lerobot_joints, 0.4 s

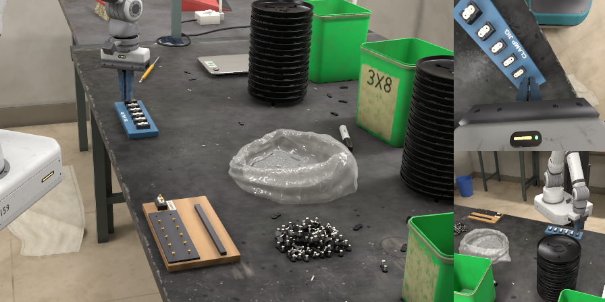R joints -72 23 116 0 42 -24, 205 437 804, 0 -1 -100, -99 -10 0, 4. Torso joints 356. Camera 919 -1003 1385, -27 87 -42, 95 31 3
{"j1.pos": -71.7, "j2.pos": 22.7, "j3.pos": 116.0, "j4.pos": -0.3, "j5.pos": 41.7, "j6.pos": -23.9, "grip.pos": 3, "t1.pos": 355.7}

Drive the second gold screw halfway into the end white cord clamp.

{"j1.pos": -72.2, "j2.pos": 22.9, "j3.pos": 116.1, "j4.pos": 0.1, "j5.pos": 41.3, "j6.pos": 17.3, "grip.pos": 0, "t1.pos": 355.5}
